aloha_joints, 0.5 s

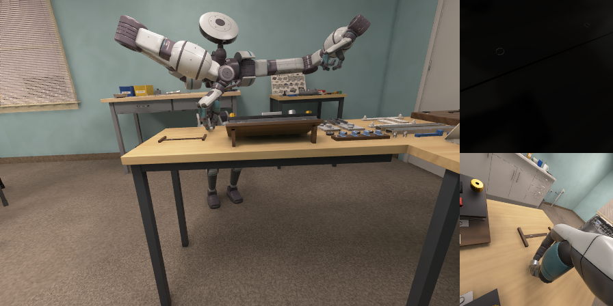R joints 149 39 -124 126 -107 98 -28, 639 -206 794, 2 -4 -100, 39 -92 5, 0, tips 21 44 153, 24 74 154, 9 55 79. L joints 129 86 -71 93 131 -114 -86, 521 570 1018, -1 0 -100, 33 94 0, 4, tips 25 -41 134, 26 -75 135, 9 -54 93. Torso joints 265. Base. Camera 1579 -406 969, -91 28 -31, 31 95 -5
[2.244, 1.507, -1.242, 1.626, 2.289, -1.986, -1.506, 0.03, 0.025, -0.041, 0.134, 0.026, -0.075, 0.135, 0.009, -0.054, 0.093, 2.607, 0.673, -2.173, 2.197, -1.865, 1.717, -0.493, 0.00, 0.021, 0.044, 0.153, 0.024, 0.074, 0.154, 0.009, 0.055, 0.079, 0.265, 0.000, 0.000, 0.000]

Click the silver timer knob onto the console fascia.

[2.244, 1.507, -1.242, 1.627, 2.289, -1.986, -1.506, 0.03, 0.025, -0.040, 0.134, 0.026, -0.075, 0.135, 0.009, -0.055, 0.092, 2.598, 0.672, -2.175, 2.195, -1.873, 1.714, -0.489, 0.00, 0.024, 0.059, 0.148, 0.026, 0.060, 0.149, 0.009, 0.055, 0.079, 0.265, 0.000, 0.000, 0.000]
